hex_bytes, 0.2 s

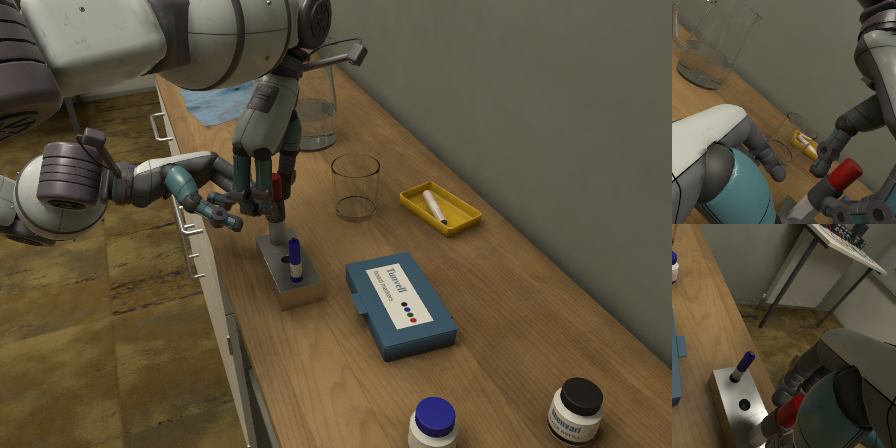R -99 442 686, -1 100 1, -46 0 -89, 30, tips 21 33 153, 34 84 155, 9 84 154. L -147 477 709, 82 38 -43, -46 -1 -89, 27, tips 22 -25 153, 22 -91 154, 9 -54 93. Base. Camera 556, -1 58 81, 100 2 0

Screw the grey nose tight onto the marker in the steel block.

7FE7FF7FB8007FA27ABEC800800800800800800800800800800800800800800800C54800800800800800800800800800800800800
